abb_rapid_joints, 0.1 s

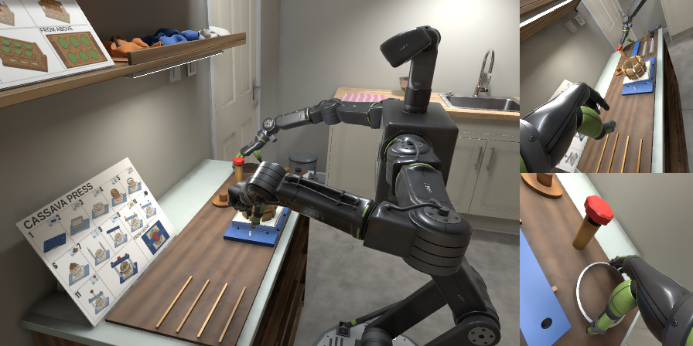R joints 79 45 -106 38 138 -43 -57, 628 -421 26, 0 0 -100, 87 50 0, 96, tips 16 -23 117, 22 112 121, 4 112 122, -13 109 120, -28 105 102. L joints 84 95 -79 114 128 -55 -46, 389 333 238, 15 -21 -97, -56 79 -26, 12, tips 15 -27 124, 15 -66 126, 7 -43 74, -10 -40 66, -21 -39 59. Torso joints 432. Base. Camera 161 1078 699, 25 -88 -40, -96 -27 0
T_ROB_R: MoveAbsJ [79.3,44.9,-106.5,38.5,137.6,-43.2,-57.2], vmax, fine, tool0;
T_ROB_R: g_MoveTo 96.0;
T_ROB_R: Set_thumb [15.8,-23.5,117.4];
T_ROB_R: Set_index [21.5,112.4,120.7];
T_ROB_R: Set_middle [3.8,112.5,121.9];
T_ROB_R: Set_ring [-12.8,109.1,120.3];
T_ROB_R: Set_little [-28.3,104.8,102.0];
T_ROB_L: MoveAbsJ [84.1,95.5,-78.6,113.7,127.5,-54.6,-46.5], vmax, fine, tool0;
T_ROB_L: g_MoveTo 12.4;
T_ROB_L: Set_thumb [15.1,-27.4,124.3];
T_ROB_L: Set_index [15.4,-66.2,125.6];
T_ROB_L: Set_middle [6.7,-43.3,74.0];
T_ROB_L: Set_ring [-10.2,-40.3,65.8];
T_ROB_L: Set_little [-21.3,-39.3,59.3];
Set_torso [431.7];
Set_base [0.0,0.0,0.0];

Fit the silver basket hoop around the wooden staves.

T_ROB_R: MoveAbsJ [82.8,47.1,-107.7,42.9,135.0,-43.3,-53.5], vmax, fine, tool0;
T_ROB_R: Set_thumb [15.4,10.7,124.7];
T_ROB_R: Set_index [20.5,89.0,126.6];
T_ROB_R: Set_middle [4.3,100.1,123.9];
T_ROB_R: Set_ring [-11.7,105.2,121.4];
T_ROB_R: Set_little [-28.3,103.2,102.7];
T_ROB_L: MoveAbsJ [84.1,95.6,-78.6,113.8,127.6,-54.6,-46.5], vmax, fine, tool0;
T_ROB_L: g_MoveTo 12.9;
T_ROB_L: Set_thumb [15.2,-27.9,124.4];
T_ROB_L: Set_index [15.1,-65.6,125.6];
T_ROB_L: Set_middle [6.6,-43.4,74.2];
T_ROB_L: Set_little [-20.8,-39.1,59.0];
Set_base [0.0,-0.1,0.0];
